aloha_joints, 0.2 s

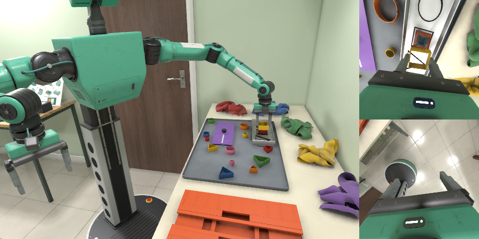R joints 14 86 -18 132 -95 89 -137, 382 -409 281, 0 0 -100, 0 -100 0, 110. L joints 68 72 -97 73 92 -61 -59, 529 643 82, 1 -1 -100, 86 51 0, 53. Torso joints 763. Base. Camera 1008 -503 640, -65 65 -39, 73 69 -7
[1.191, 1.263, -1.694, 1.269, 1.614, -1.061, -1.031, 0.48, 0.240, 1.504, -0.312, 2.308, -1.667, 1.561, -2.386, 1.00, 0.763, 0.000, 0.000, 0.000]

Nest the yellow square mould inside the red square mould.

[1.159, 1.282, -1.685, 1.225, 1.647, -1.043, -1.139, 0.46, 0.241, 1.502, -0.313, 2.307, -1.667, 1.563, -2.386, 1.00, 0.763, 0.000, 0.000, 0.000]
